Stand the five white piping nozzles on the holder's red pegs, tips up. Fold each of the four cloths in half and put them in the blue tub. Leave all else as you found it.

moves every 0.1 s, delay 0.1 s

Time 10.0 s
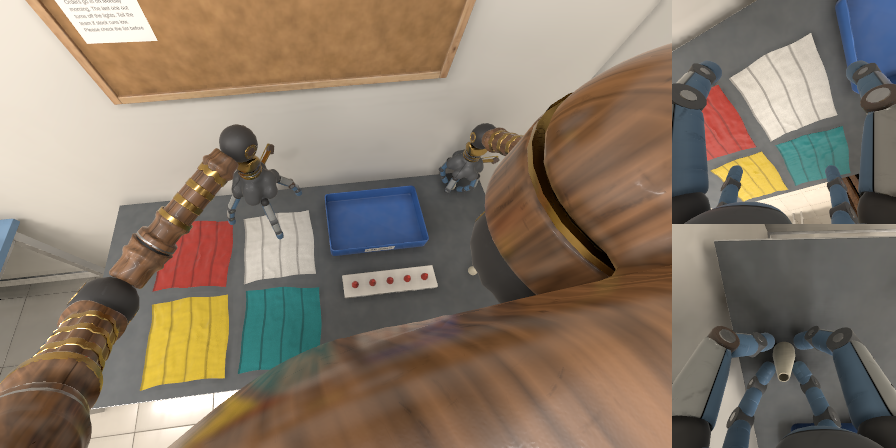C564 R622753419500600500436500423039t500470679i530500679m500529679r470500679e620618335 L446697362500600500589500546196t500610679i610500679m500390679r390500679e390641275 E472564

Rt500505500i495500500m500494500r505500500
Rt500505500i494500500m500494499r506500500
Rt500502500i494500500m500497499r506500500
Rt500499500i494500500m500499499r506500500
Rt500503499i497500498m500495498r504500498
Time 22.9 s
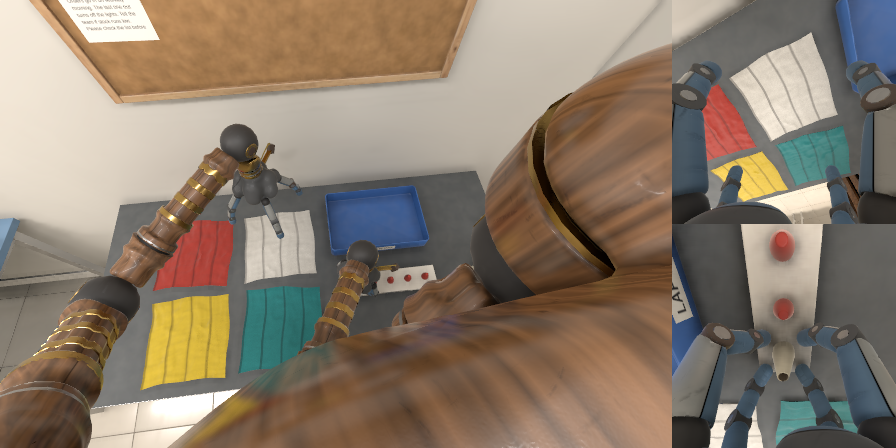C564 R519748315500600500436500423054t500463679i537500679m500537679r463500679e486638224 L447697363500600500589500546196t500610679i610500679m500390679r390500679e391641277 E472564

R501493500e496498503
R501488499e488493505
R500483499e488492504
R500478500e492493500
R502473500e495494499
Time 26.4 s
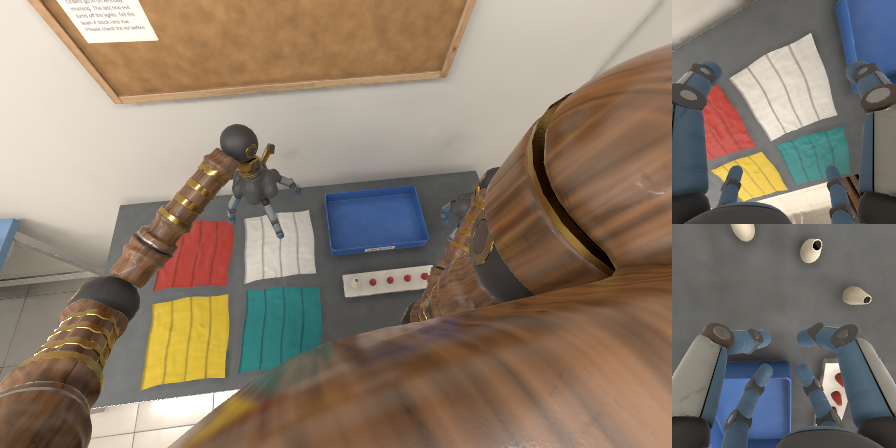C564 R607730358499600500436499423054t500463679i537500679m500537679r463500679e552672271 L447697363500600500589500546196t500610679i610500679m500390679r390500679e391641276 E472564

R506499502e506500504
R506499501e506500504
R506499501e506499504
R506499502e507499505
R506499503e506500505
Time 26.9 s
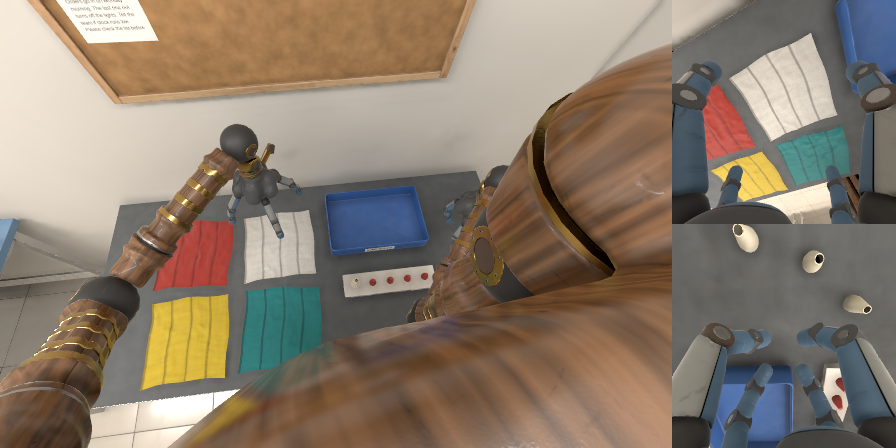C564 R611730360499600500436499423054t500463679i537500679m500537679r463500679e555672272 L447697363500600500589500546196t500610679i610500679m500390679r390500679e391641276 E472564

R506499502e506500505
R505499501e505499504
R505499501e505499504
R505499501e505500504
R505499501e505500504
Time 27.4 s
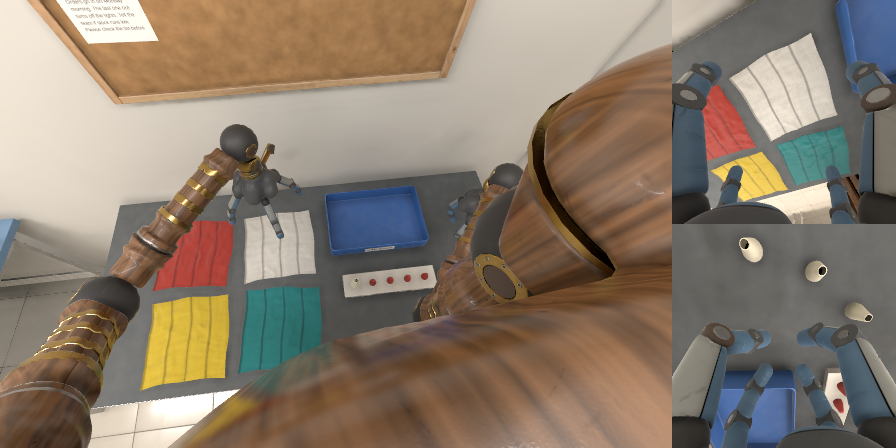C564 R614730361499600500436499423054t500463679i537500679m500537679r463500679e558672274 L447697363500600500589500546196t500610679i610500679m500390679r390500679e390641276 E472564

R506499501e505499504
R505499502e506499504
R505499501e506499504
R505499501e506499503
R505499501e508499503
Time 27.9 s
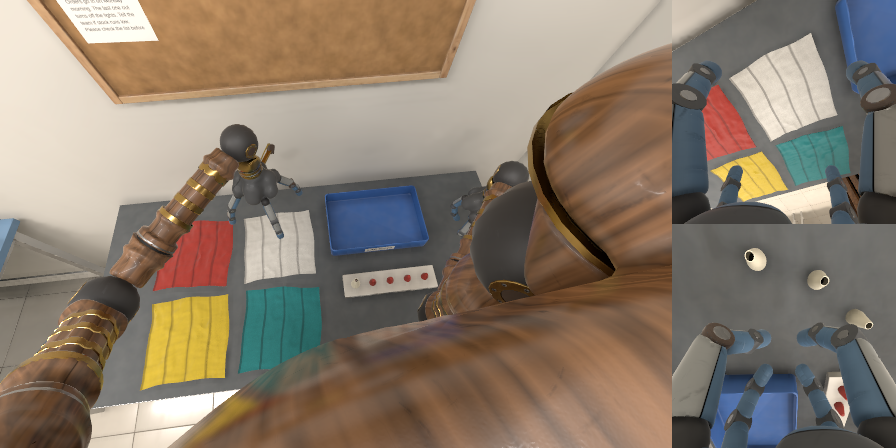C564 R617730363499600499436499423054t500463679i537500679m500537679r463500679e561671275 L447697363500600500589500546196t500610679i610500679m500390679r390500679e390641276 E472564

R505499501e511499500
R505499501e515498498
R506499501
R509499503
R518499507
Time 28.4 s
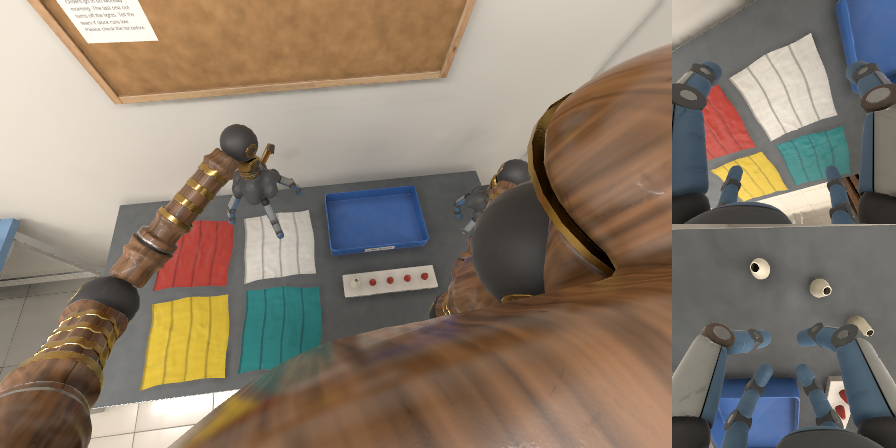C564 R620730365500600499436499423054t500463679i537500679m500537679r463500679e568670275 L447697363500600500589500546196t500610679i610500679m500390679r390500679e390641276 E472564

R525499511500500500500
R530499513e552483504
R532499515e556479505
R532499515e557475505
R530501513e551473506
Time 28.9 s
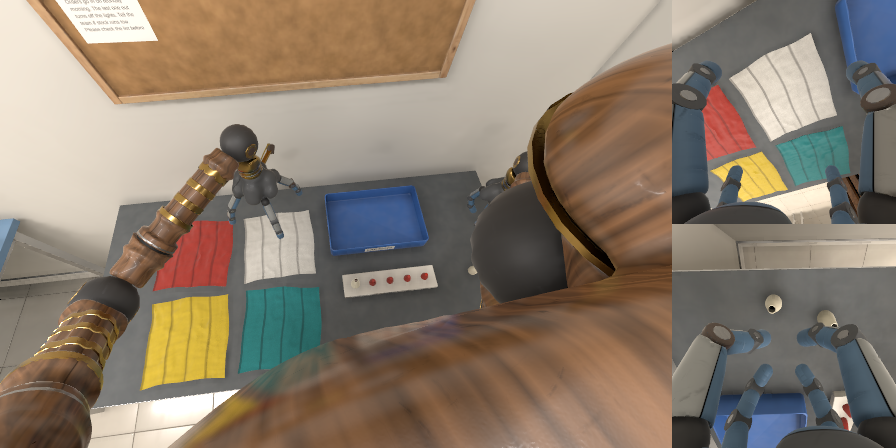C564 R635730372500600498436499423054t500463679i537500679m500537679r463500679e593662275 L447697363500600500589500546196t500610679i610500679m500390679r390500679e390641276 E472564

R525505510e538477508
R519511506e521486509
R511515503
R505515501
R502512499
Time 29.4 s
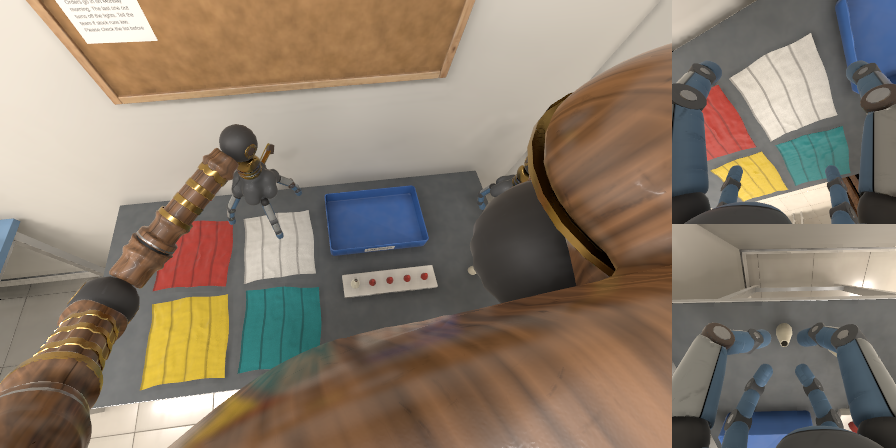C564 R645736377499600499436499423054t500463679i537500679m500537679r463500679e610653280 L446697363500600500589500546196t500610679i610500679m500390679r390500679e390641276 E472564

R501508498
R500504498
hold
hold
hold
hold
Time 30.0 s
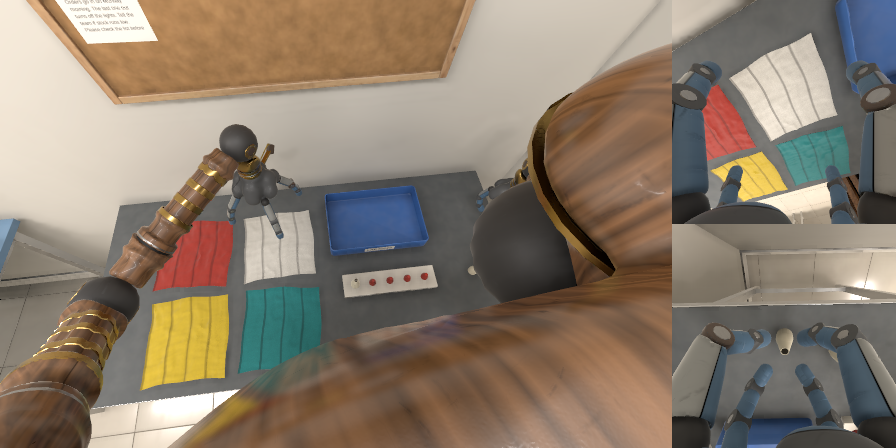C564 R646740377500600499436499423054t500463679i537500679m500537679r463500679e610653280 L446697363500600500589500546196t500610679i610500679m500390679r390500679e390641276 E472564

hold
R498499498
hold
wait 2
R500500499
R500503499
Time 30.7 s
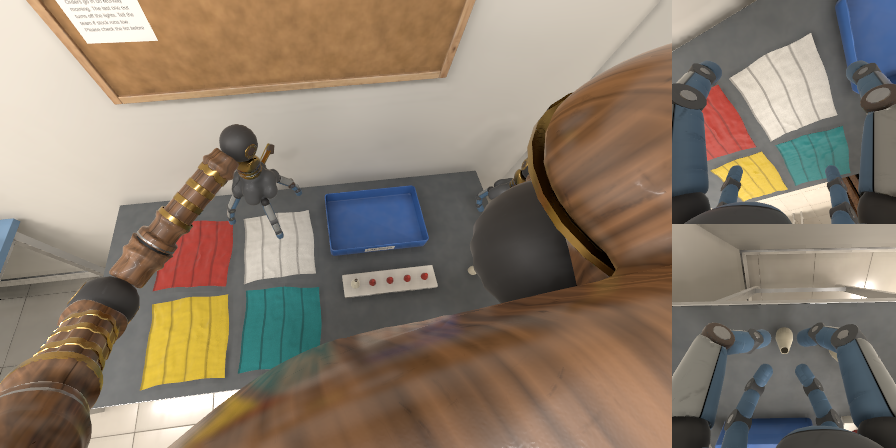C564 R646740377500600499436499423054t500463679i537500679m500537679r463500679e610653280 L446697363500600500589500546196t500610679i610500679m500390679r390500679e390641276 E472564

R499508498
R499512498
R499514498
R499514499501500500500
R499514499e495503505
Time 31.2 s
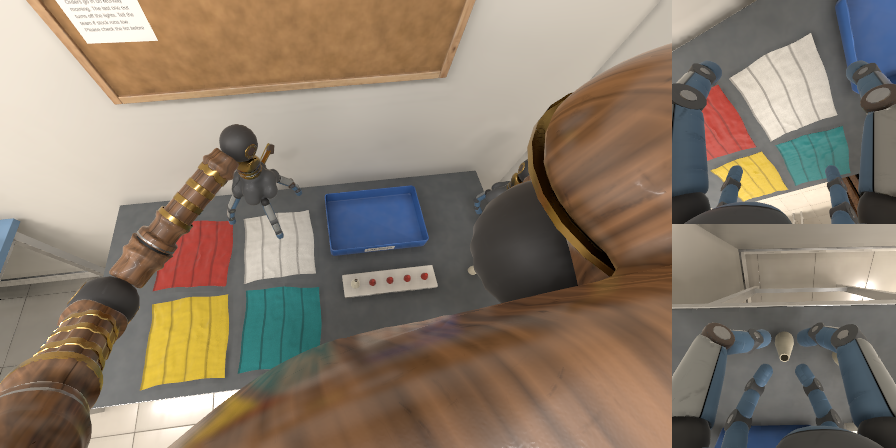C564 R646745377500600499436499423054t500463679i537500679m500537679r463500679e610653281 L446697363500600500589500546196t500610679i610500679m500390679r390500679e390641276 E472564

R499513498
R499511498
R499508498
R499505499
R499503499
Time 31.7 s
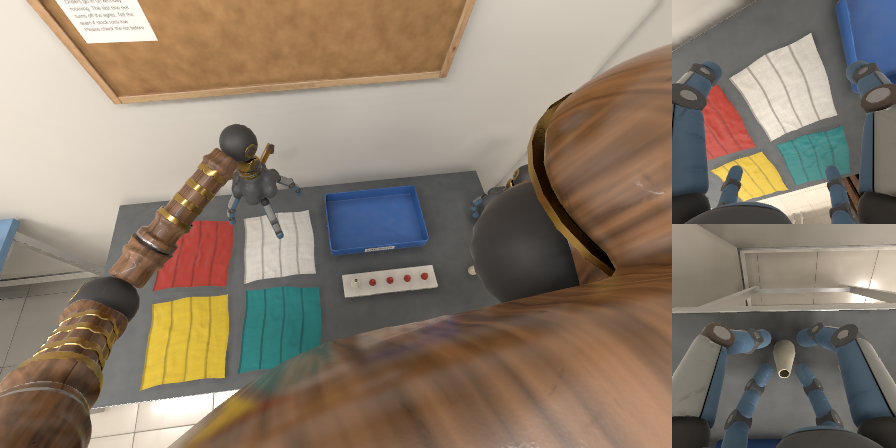C564 R645752377499600500436499423054t500463679i537500679m500537679r463500679e608654283 L446697362500600500589500546196t500610679i610500679m500390679r390500679e390641276 E472564

hold
hold
hold
Rt500506500i494500500m500494500r506500500
hold
Rt500506500i494500500m500494500r506500500
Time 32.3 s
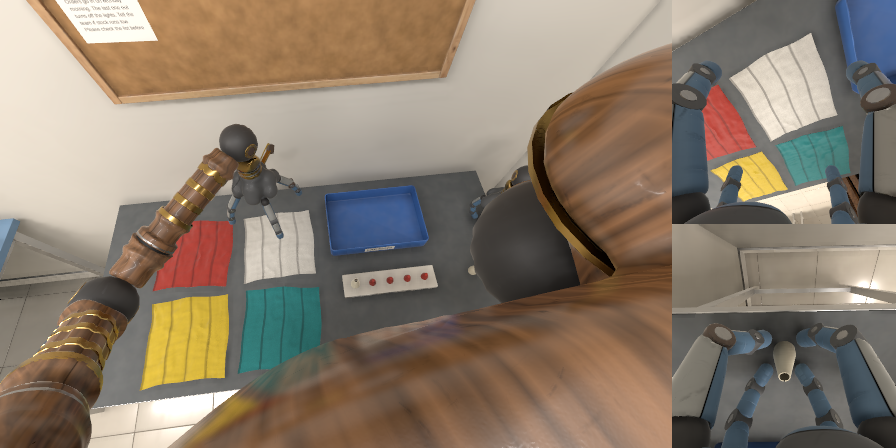C564 R645753377500600500436500423049t500466679i534500679m500534680r466500679e608654283 L446697363500600500589500546196t500610679i610500679m500390679r390500679e390641276 E472564

Rt500506499i494500499m500493499r507500499
Rt500506500i494500500m500493500r506500500
Rt500505500i494500500m500494500r506500500
Rt500505500i495500500m500494500r506500500
Rt500505500i494500500m500494500r506500500
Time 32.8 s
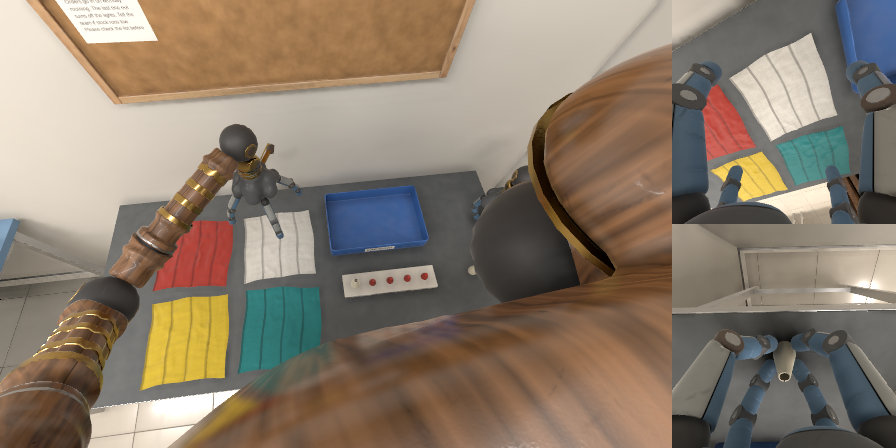C564 R645753377500600500436500423030t500475679i526500679m500525680r475500679e608654283 L446697363500600500589500546196t500610679i610500679m500390679r390500679e390641276 E472564

Rt500501500i494500500m500498500r506500500
Rt500502499i497500499m500496498r503500499
Rt500505497i493500496m500491495r507500496
Rt500508496i490500494m500488494r510500494
hold
Rm500490495
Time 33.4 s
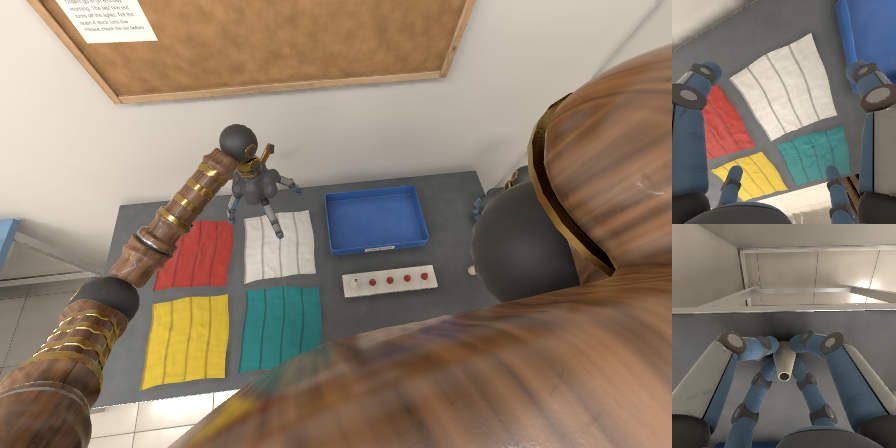C564 R645753377500600500436500423026t500477679i523499679m500523679r478500679e608654283 L446697363500600500589500546196t500610679i610500679m500390679r390500679e390641276 E472564

Rt500506497
Ri491501495
hold
R500497499
R500494499
R500490498
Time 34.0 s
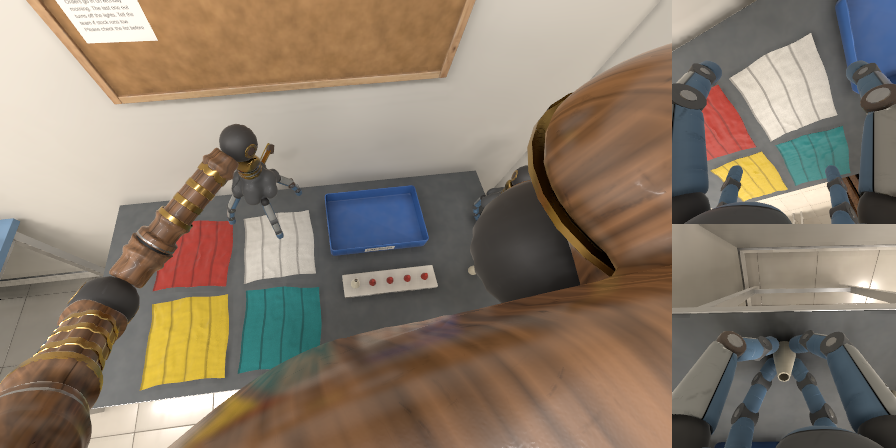C564 R645753377500600500436500423026t500477679i523500679m500523679r478500679e608654283 L446697363500600500589500546196t500610679i610500679m500390679r390500679e390641276 E472564

R499486498
R499481498
R500476498e501499497
R499471499
R497467498500500500500
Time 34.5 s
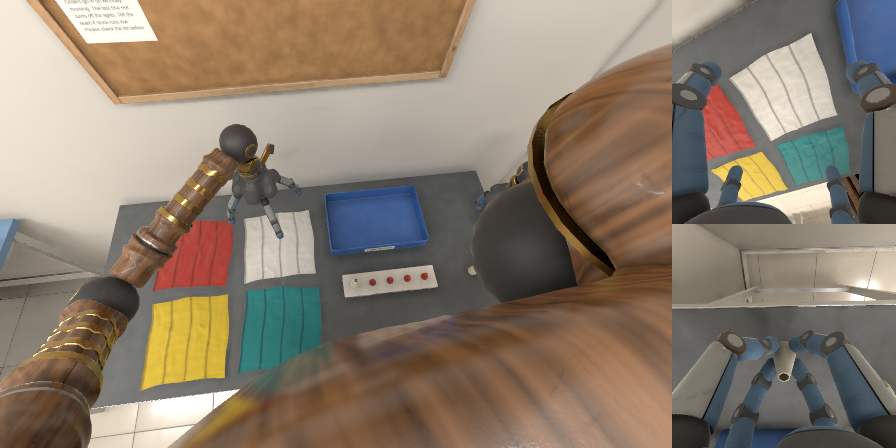C564 R645745377500600500436500423026t500477679i523500679m500523679r478500679e608654280 L446697363500600500589500546196t500610679i610500679m500390679r390500679e390641276 E472564

R492465494
R482467489e501500485
R473476484e500500480
R466487480e502498476
R462495478e496502476
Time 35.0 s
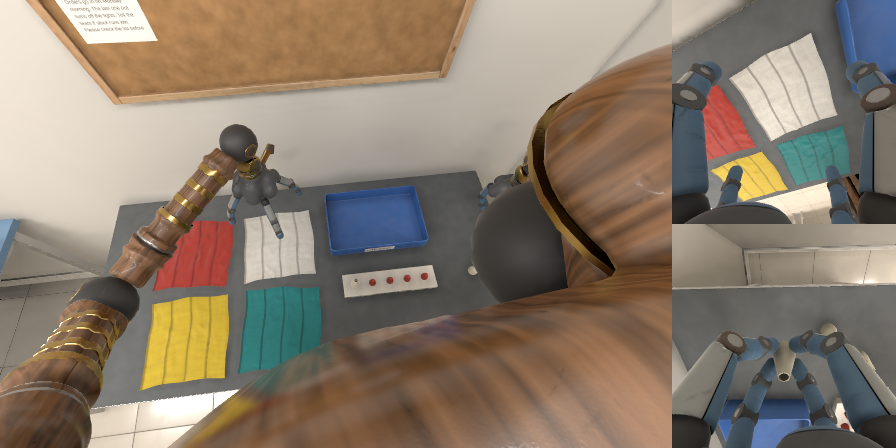C564 R638728373501600501436501423026t500477679i523500679m500523679r478500679e608654272 L446697362500600500589500546196t500610679i610500679m500390679r390500679e390641276 E472564

R461499477e486508478
R461501478e481510480
R461500478e481508481
R461500478
R461500478
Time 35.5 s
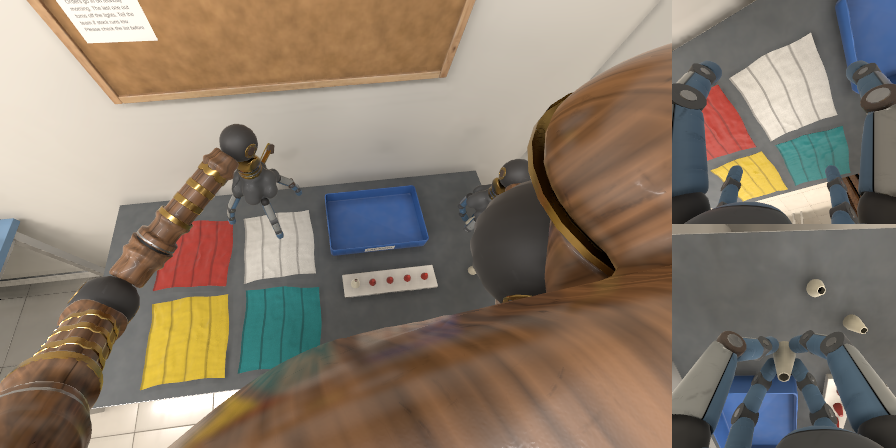C564 R618727362501600501436501423026t500477679i523500679m500523679r478500679e601658258 L446697363500600500589500546196t500610679i610500679m500390679r390500679e390641276 E472564

R461500478
R461500477
R461500477
R461500478
R462500478e495498484
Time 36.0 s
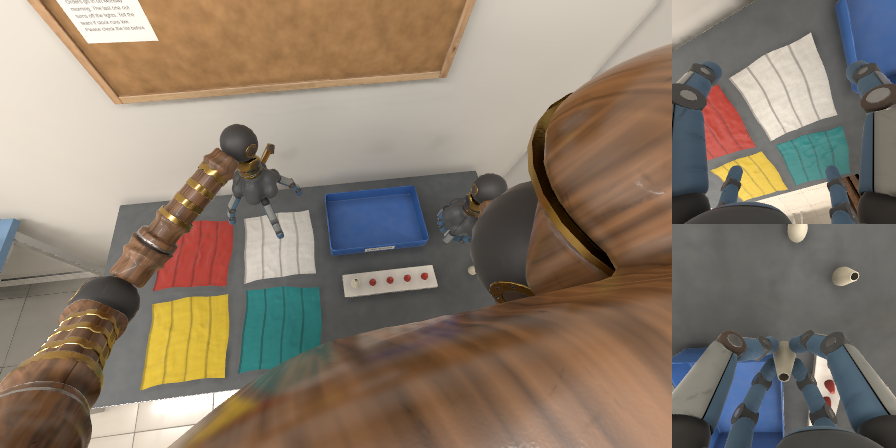C564 R597727351501600501436501423026t500477679i523500679m500523679r478500679e597657246 L447697363500600500589500546196t500610679i610500679m500390679r390500679e390641276 E472564

R461500477e495498485
R461500478i491501496m501490496r509499495e497497487
R462500478e499496488
R461500478e499497490
R462500478e498498491
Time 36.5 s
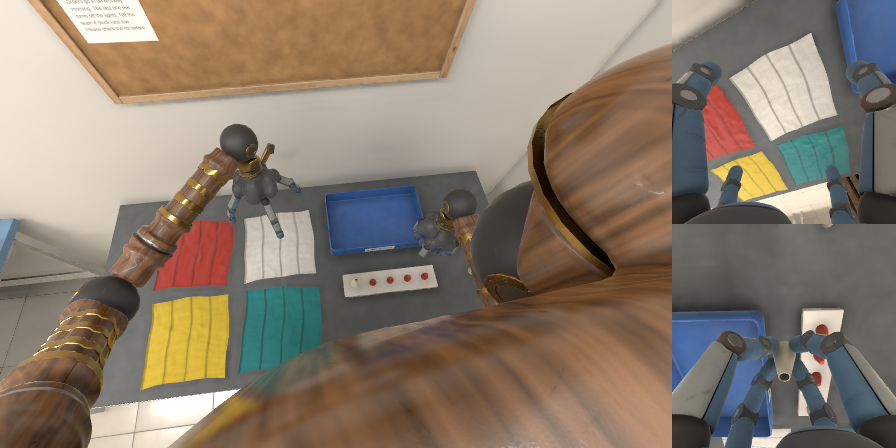C564 R576727340501600501436501423026t500477679i523500679m500523680r478500679e595655237 L447697363500600500589500546196t500610679i610500679m500390679r390500679e390641277 E472564

R462499478e498498492
R461499478e498498494
R462499478e498499496
R462499478e497500497
R463500479e496501498
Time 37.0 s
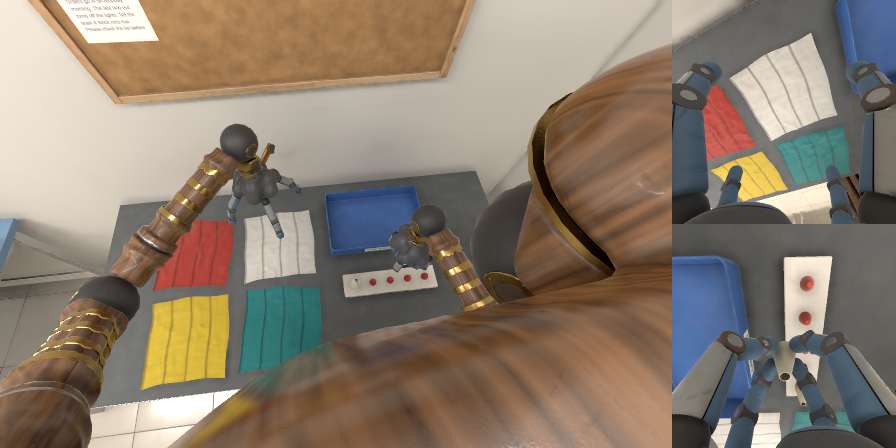C564 R555727329500600501436501423026t500477679i524500679m500523680r478500679e595653232 L447697363500600500589500546196t500610679i610500679m500390679r390500679e391641277 E472564

R465500480500500500500
R468501482
R472504484
R479508487
R486514491
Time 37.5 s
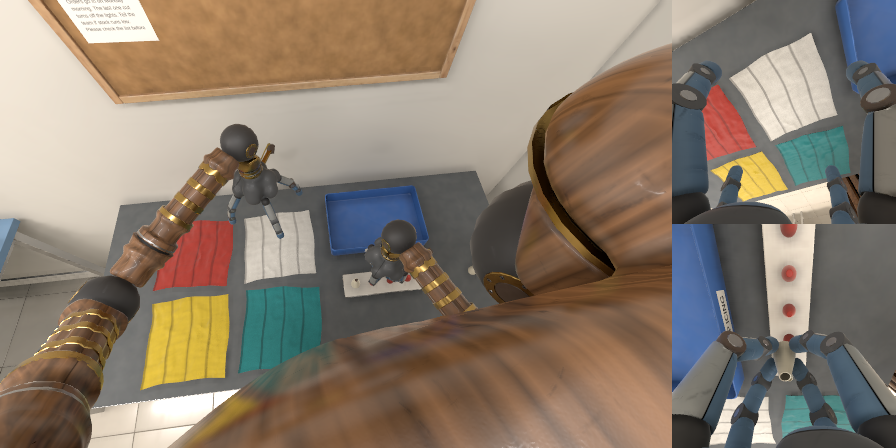C564 R537728319501600501436501423026t500477679i524500679m500523680r478500679e594654231 L447697363500600500589500546196t500610679i610500679m500390679r390500679e391641277 E472564

R492516494
R497515497
R500512499
R500508499
R500504499
